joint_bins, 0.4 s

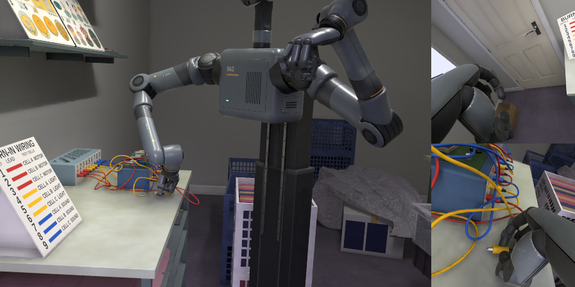R joints 49 64 -100 111 -121 86 43, 249 -313 820, 24 -24 -94, -82 -57 -6, 0, tips 16 35 107, 25 56 109, 6 44 66, -13 41 59. L joints -7 56 56 136 81 -99 13, 392 440 1297, 20 -2 -98, -97 11 -20, 10, tips 18 -28 107, 26 -65 109, 6 -44 75, -13 -40 67. Torso joints 770. Base. Camera 1235 1110 1307, -66 -74 -16, -75 66 4

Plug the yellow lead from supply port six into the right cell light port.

133 138 130 142 132 133 128 0 128 128 128 128 128 128 128 128 127 128 128 127 128 128 128 128 128 128 128 27 128 128 128 128 128 128 128 128 128 128 128 128 128 128 128 128
